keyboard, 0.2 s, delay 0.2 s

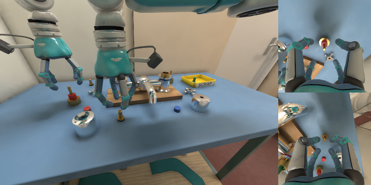R -52 142 206, 1 100 0, -87 1 -50, 36, tips 0 -25 123, 24 0 123, 0 25 123, -25 0 123. L -246 121 292, -1 100 -1, -100 -1 9, 76, tips 0 45 123, 44 0 123, 0 -45 123, -45 0 123. Base. Camera 214, 0 50 87, 100 0 0

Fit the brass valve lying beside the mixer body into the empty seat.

R> a1 f12 x9 thumb 0 5 0 index -5 0 0 middle 0 -5 0 ring 4 0 0 L> x1
